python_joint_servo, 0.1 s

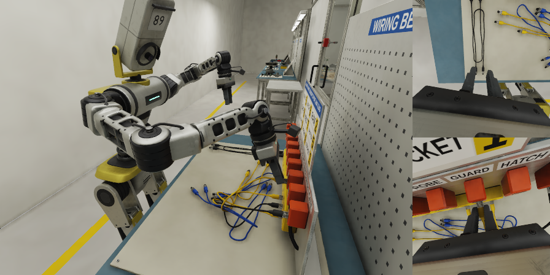R joints 84 32 -78 85 65 -83 51, 589 -153 169, 42 -1 -91, 0 -100 1, 14. L joints 147 86 -121 126 -76 99 -151, 329 339 262, 19 -4 -98, -21 -98 0, 24. Torso joints 442. Base. Camera 554 -763 530, -27 88 -38, 95 30 0
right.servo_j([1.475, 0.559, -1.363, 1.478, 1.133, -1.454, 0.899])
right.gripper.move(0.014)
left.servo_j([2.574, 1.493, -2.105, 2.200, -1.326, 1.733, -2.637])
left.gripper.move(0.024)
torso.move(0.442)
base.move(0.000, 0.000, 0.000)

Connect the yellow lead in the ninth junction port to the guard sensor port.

right.servo_j([1.473, 0.551, -1.363, 1.454, 1.118, -1.431, 0.887])
right.gripper.move(0.012)
left.servo_j([2.571, 1.489, -2.107, 2.196, -1.327, 1.729, -2.639])
